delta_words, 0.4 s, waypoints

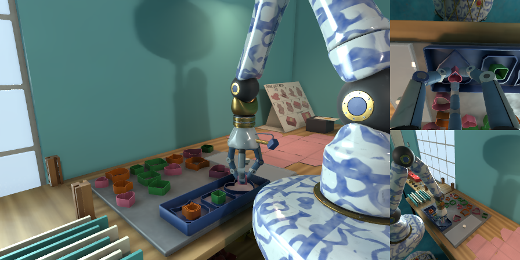R 130 298 671, 0 100 0, -97 0 -22, 18, tips 0 -17 146, 15 8 146, -15 8 146. Base. Camera 354, -1 23 97, 100 3 0

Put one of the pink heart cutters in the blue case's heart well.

R right 1 down 17 close 15t500505498i493496496m509495496
